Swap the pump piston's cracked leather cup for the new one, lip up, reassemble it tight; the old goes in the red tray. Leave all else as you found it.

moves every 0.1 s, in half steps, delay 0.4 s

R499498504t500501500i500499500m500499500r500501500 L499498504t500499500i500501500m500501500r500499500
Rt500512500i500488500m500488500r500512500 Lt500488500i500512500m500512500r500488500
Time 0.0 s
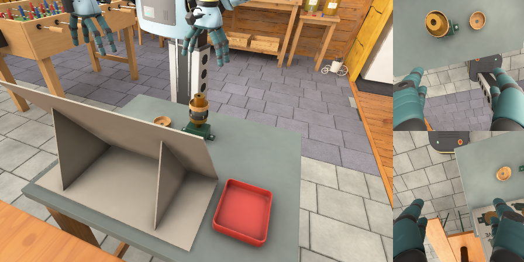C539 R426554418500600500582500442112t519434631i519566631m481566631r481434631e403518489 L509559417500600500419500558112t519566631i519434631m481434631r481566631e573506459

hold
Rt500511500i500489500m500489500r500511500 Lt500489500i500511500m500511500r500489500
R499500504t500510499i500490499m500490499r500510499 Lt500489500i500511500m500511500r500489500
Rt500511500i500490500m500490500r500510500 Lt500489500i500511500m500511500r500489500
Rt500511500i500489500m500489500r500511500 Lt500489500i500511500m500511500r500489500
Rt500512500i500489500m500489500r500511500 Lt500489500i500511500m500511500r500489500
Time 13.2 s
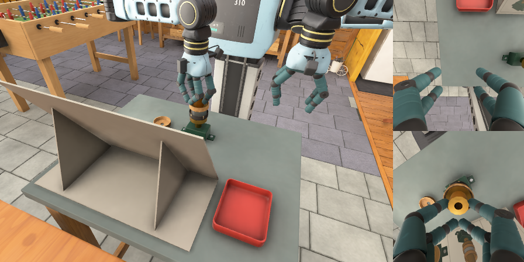C539 R502579385500600501564501423032t519476630i519524631m481510626r481490626e445529436 L561567365500600501407500536057t519537631i519463631m481463631r481536631e633521390

R494498525500644500500m500504501
R498498526500650502500t500501501
R504500527500652502500
R510500524500652502500
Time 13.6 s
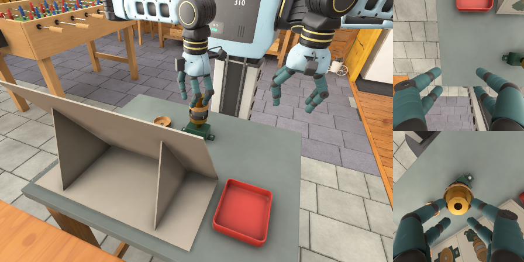C539 R501579386500600501531501405039t519473630i519527631m481524630r481476630e443529437 L561567365500600501407500536057t519537631i519463631m481463631r481536631e633521391

R515498523500652500500
R518498517500654500500
R520498513500654500500
R523500508500652500500
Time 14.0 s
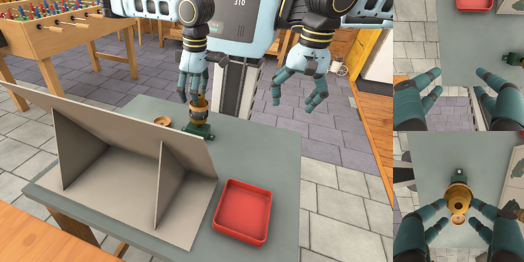C539 R501579390500600501456500410038t519473631i519527631m481526631r481474631e442528438 L561567365500600501407500536057t519537631i519463631m481463631r481536631e633521391

R524500502500652502500e518484491
R523500498500652502500
R521498493500652502500
R518498489500652500500
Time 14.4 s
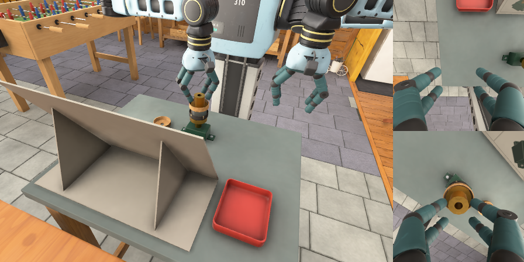C539 R505579392500600501401500489037t519474631i519527631m481526631r481474631e443527437 L561567365500600501407500536057t519537631i519463631m481463631r481536631e633521391

R515498484500652500500
R509500481500654500500
R505498481500654502500
R499498480500652502500
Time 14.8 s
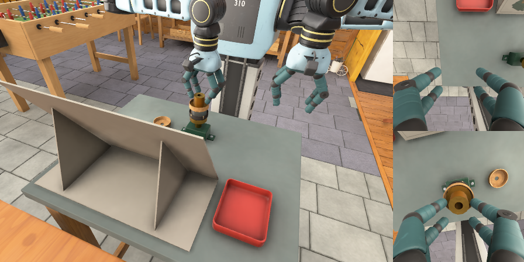C539 R508579391500600501422499562037t519474631i519527631m481526631r481474631e445524436 L561567365500600501407500536057t519537631i519463631m481463631r481536631e633521390

R493498479500652502500
R489500480498652502500
R484500483498652502500
R480500489500652502500
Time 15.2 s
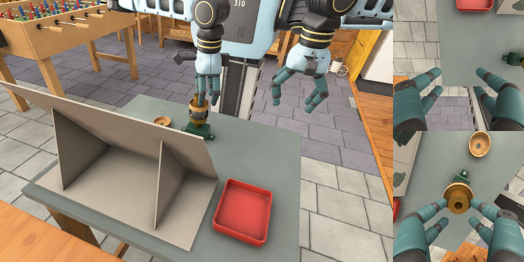C539 R510579387500600501511499599037t519474631i519527631m481526631r481474631e449522434 L561567365500600501407500536057t519537631i519463631m481463631r481536631e633521390

R477498492500652500500
R476498498500652500500t500513500i500489501m500489501r500511501
R475498502500652502500
R479498507500626502500t500509499i500489500m500488500r500511500
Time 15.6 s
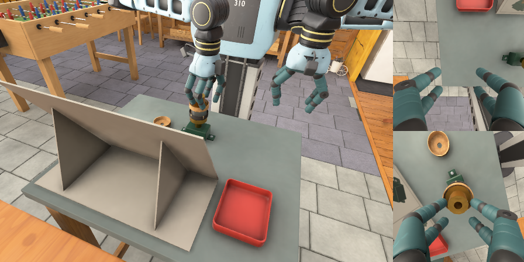C539 R508579384500600501584500554037t519474631i519527631m481526631r481474631e450521434 L561567365500600501407500536057t519537631i519463631m481463631r481536631e633521390

R489498506500578500500t500505497i500495498m500496498r500504498
Rt500513494i500482492m500486493r500514493
R500500502500510500500t500520490i500472485m500478487r500522487
R500498502t500522490i500470485m500477487r500523487
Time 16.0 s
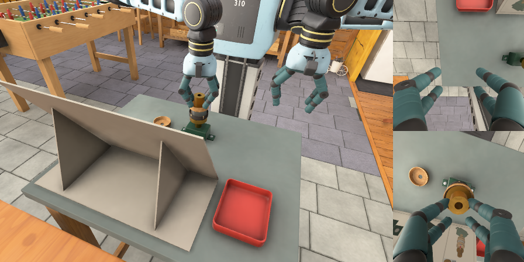C539 R504579383500600501598500479026t519480633i519522632m481518632r481482631e449519435 L561567365500600501407500536057t519537631i519463631m481463631r481536631e633521390

Rt500522490i500470485m500485491r500515491
Rt500520492i500473487m500488494r500512494
R502496502500492500500t500517493i500477490m500492496r500508496
R504496501500478500500t500515495i500480492m500495498r500505498
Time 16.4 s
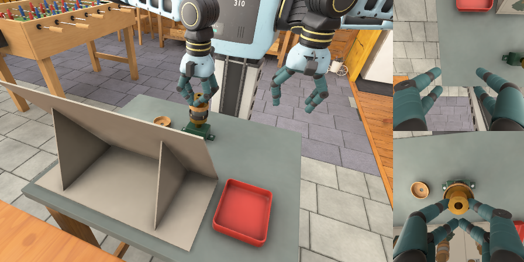C539 R503579384500600501590500457023t518481631i519520631m481506626r481494626e448518436 L561567365500600501407500536057t519537631i519463631m481463631r481536631e633521391

R510496500500438500500t500514495i500482493m500497499r500503499
R518496499500396498500t500512496i500484494m500498500r500502500
R522498501500364498500i500485495m500499500r500501500
R525496508500352498500t500511497i500486495m500500499r500500499
R524496512500348498500i500487495m500500499r500500499
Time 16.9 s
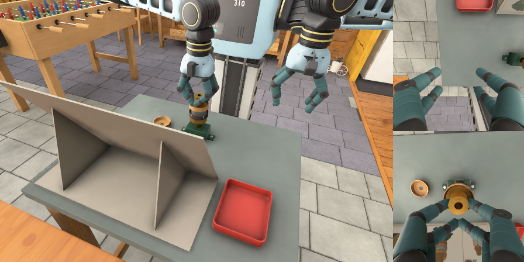C539 R504579383500600501595501469024t518480631i519520631m481506626r481494626e448518435 L561567365500600501407500536057t519537631i519463631m481463631r481536631e633521391

R521498518500348498500t500510497m500501500r500499500
R517498521500348498500i500488496
R512498524498348498500
R508496528498346498500i500487495
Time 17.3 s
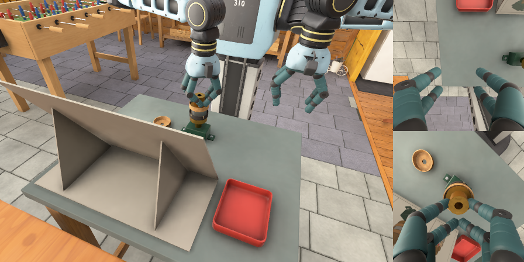C539 R507579383500600501592500538024t519480631i519521631m481507627r481493627e450520434 L561567365500600501407500536057t519537631i519463631m481463631r481536631e633521391

R502498529500348498500
R498498528500348500500
R492496527500348500500
R486496524500348500500
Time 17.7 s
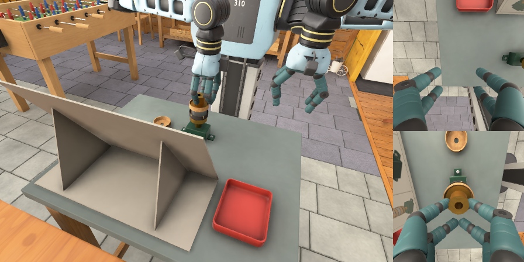C539 R510579386500600501528499596024t519480631i519521631m481508627r481492627e450522434 L561567365500600501407500536057t519537631i519463631m481463631r481536631e633521391

R482498521500348500500e480506511
R479498515500348500500e482502511
R476498510500348500500
R475496506500348500500
